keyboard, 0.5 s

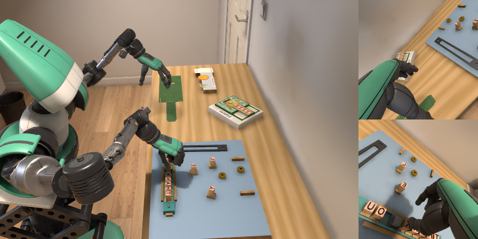R -47 789 880, 3 100 -1, 100 -3 -3, 16, tips 15 25 125, 15 68 125, 6 43 74, -10 41 64, -22 40 58. L -128 668 1246, 1 100 0, -98 0 21, 96, tips 15 12 123, 21 -106 124, 4 -106 125, -13 -107 122, -28 -104 102. Base. Camera 899, -2 56 83, 100 3 0

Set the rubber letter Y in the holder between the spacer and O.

R> d101 f7 s59 i1 e15 j1 ring 0 0 1 little 0 -1 1
